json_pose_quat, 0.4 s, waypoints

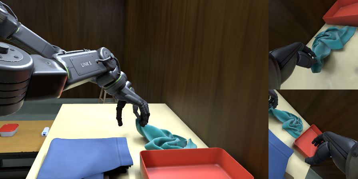R 564 -101 202, 0 0 -100, 100 9 0, 50, tips 12 8 104, 18 71 105, 4 71 105, -10 71 102, -23 73 92. L 654 193 96, 7 -1 -100, -98 17 -7, 0, tips 14 -39 102, 18 -51 106, 2 -47 104, -10 -43 102, -23 -45 92. Base. Camera 461 -740 454, 16 96 -23, 99 -16 4
{"right": {"position": [0.564, -0.101, 0.202], "rotation": [0.001, 0.674, 0.739, -0.001], "gripper": 0.050, "thumb": [0.012, 0.008, 0.104], "index": [0.018, 0.071, 0.105], "middle": [0.004, 0.071, 0.105], "ring": [-0.010, 0.071, 0.102], "little": [-0.023, 0.073, 0.092]}, "left": {"position": [0.654, 0.193, 0.096], "rotation": [0.025, -0.644, 0.764, -0.027], "gripper": 0.000, "thumb": [0.014, -0.039, 0.102], "index": [0.018, -0.051, 0.106], "middle": [0.002, -0.047, 0.104], "ring": [-0.010, -0.043, 0.102], "little": [-0.023, -0.045, 0.092]}, "base": [0.000, 0.000, 0.000]}

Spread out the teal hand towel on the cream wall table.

{"right": {"position": [0.563, -0.101, 0.202]}, "left": {"position": [0.657, 0.207, 0.112], "rotation": [0.018, -0.644, 0.764, -0.019], "thumb": [0.018, -0.070, 0.081], "index": [0.016, -0.027, 0.094], "middle": [0.004, -0.038, 0.100], "ring": [-0.010, -0.044, 0.102]}}
